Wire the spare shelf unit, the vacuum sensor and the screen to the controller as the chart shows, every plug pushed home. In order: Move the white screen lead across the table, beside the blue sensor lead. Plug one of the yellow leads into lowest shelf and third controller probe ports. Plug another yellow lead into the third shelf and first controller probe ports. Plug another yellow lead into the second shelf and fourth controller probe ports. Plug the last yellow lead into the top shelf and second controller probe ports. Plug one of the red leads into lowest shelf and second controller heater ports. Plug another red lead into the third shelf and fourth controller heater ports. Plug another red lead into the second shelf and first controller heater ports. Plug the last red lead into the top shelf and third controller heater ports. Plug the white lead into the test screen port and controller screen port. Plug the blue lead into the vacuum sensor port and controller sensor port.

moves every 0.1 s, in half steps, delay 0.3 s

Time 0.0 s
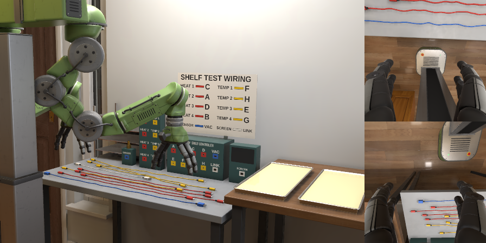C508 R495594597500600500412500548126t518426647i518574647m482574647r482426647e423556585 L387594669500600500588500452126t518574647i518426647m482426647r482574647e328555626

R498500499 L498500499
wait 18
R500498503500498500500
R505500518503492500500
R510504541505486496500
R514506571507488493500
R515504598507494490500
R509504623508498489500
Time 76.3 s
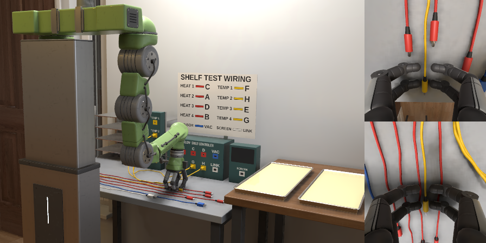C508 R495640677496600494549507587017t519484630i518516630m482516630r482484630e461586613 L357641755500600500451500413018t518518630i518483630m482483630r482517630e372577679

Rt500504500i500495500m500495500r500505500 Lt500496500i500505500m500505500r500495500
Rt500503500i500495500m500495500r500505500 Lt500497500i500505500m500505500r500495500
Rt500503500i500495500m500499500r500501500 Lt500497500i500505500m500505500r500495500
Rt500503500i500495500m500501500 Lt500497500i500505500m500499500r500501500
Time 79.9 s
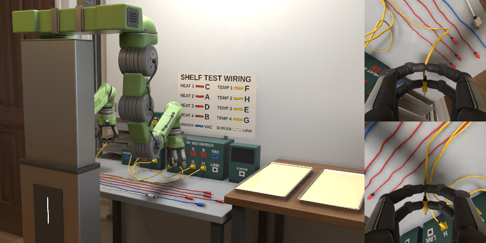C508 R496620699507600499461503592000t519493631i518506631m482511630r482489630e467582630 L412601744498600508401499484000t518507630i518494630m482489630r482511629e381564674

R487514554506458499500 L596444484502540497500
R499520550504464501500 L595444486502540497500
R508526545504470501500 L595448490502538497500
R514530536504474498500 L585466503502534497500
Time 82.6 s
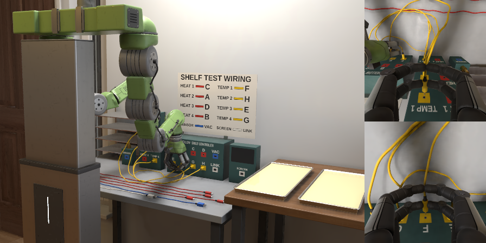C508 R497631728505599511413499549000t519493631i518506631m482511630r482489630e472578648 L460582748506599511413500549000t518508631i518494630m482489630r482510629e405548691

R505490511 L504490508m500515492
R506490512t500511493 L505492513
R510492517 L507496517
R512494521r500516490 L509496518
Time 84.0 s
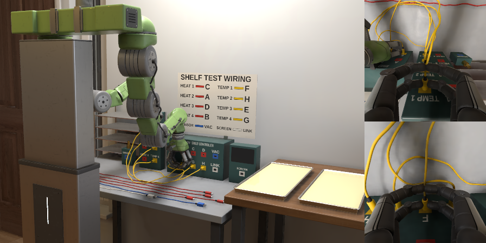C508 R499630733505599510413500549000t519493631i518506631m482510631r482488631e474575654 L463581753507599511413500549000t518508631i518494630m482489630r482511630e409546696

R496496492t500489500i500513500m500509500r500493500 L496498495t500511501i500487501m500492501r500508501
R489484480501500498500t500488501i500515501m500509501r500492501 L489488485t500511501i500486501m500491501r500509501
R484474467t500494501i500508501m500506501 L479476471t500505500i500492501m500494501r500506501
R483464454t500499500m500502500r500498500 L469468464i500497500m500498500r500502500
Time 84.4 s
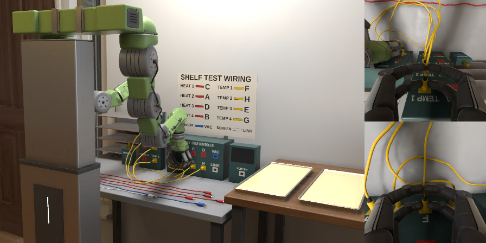C508 R499630733505599510413500550009t519486630i518512630m482514630r482486630e473576653 L463581753506599511413500549010t518514630i518488630m482486630r482514630e408546695

R488460448t499500500m500501500r500499500 L463472462503500500500t500501500m500499500r500501500
R500456441t500499500 L448482469507500497500
R511456439t500499500r500499500 L439492479511500495500
R511468459 L455498491509500497500
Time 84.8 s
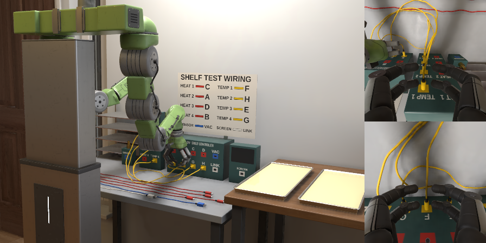C508 R497623724506599511413500550023t518481631i518520630m482519631r482481631e471579645 L458576747507599512413500549023t518520630i518480630m482480631r482520631e403546690

L481500496
hold
R503502500
R501500498
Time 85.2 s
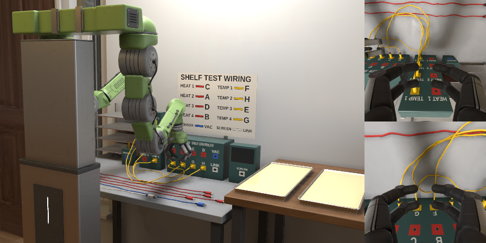C508 R498617716506599511413500550024t518480631i518520630m482520631r482480631e470579640 L450575744510598518413500549024t518520631i518480630m482480631r482520631e396549684

hold
R498498496
R499498494 L498498496
hold
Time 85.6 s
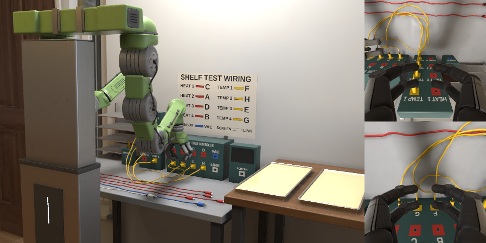C508 R498617716506599510413500550024t518480631i518520630m482520631r482480631e471579640 L450575744509598518413499549024t518520631i518480630m482480631r482520631e396549684

L500500497
R500500500
hold
B496500500
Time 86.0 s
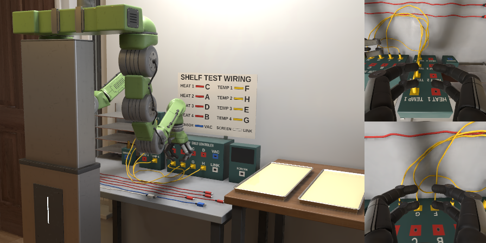C508 R498617716506599511413500550024t518480631i518520630m482520631r482480631e471579640 L450575744509598518413499549024t518520631i518480630m482480631r482520631e396549684

B483500500
B467499500
L494492488501500498500 B457499500
R493490485501500498500 B456499500
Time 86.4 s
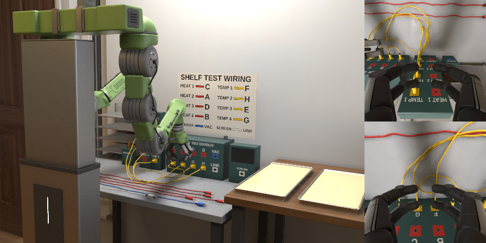C508 R498618715506599510413500550024t518480631i518520630m482520631r482480631e469579638 L449576743509598517413499549024t518520631i518480630m482480631r482520631e395549682

B465499500
L501504506 B481499500
hold
hold
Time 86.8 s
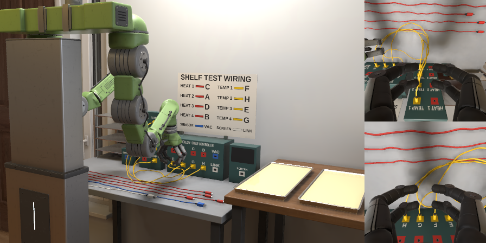C508 R489616697507599511413500550024t518480631i518520630m482520631r482480631e462579623 L440574725510598518413500549024t518520631i518480630m482480631r482520631e387549667

hold
hold
hold
hold
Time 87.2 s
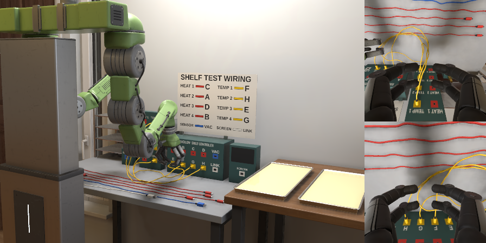C508 R490618699506599509413500550024t518480631i518520630m482520631r482480631e462579623 L441576728509598517413500549024t518520631i518480630m482480631r482520631e387549666

hold
hold
hold
hold
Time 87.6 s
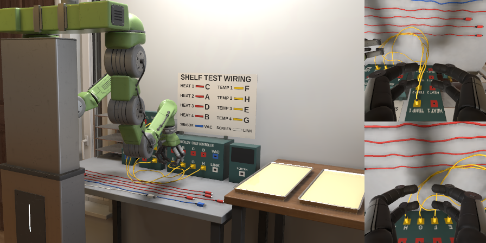C508 R489616697506599511413500550024t518480631i518520630m482520631r482480631e461579622 L440574725510598518413500549024t518520631i518480630m482480631r482520631e386549666

R507500490500518500500 L470498508498480496500i500499500
R512500479499536502500i500501500m500501500 L441494515497458493500
R516502474498544503500 L426494522497448491500
R516502477496544502500 L428496526497448491500t500501500i500499500m500499500r500501500
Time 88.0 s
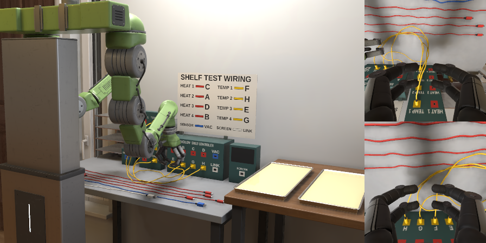C508 R490618698506599510415500553024t518480631i518520630m482520631r482480631e461579622 L439575727509598517411501545024t518520631i518480630m482480631r482520631e386549666

R520504482496544502500 L431498530499448492500
R521504483498546503500t500499500i500501500r500499500 L432498531499448492500i500499500r500501500
R521504483499544502500 L433502529499448492500
R521504480499544502500 L433506526500446493500
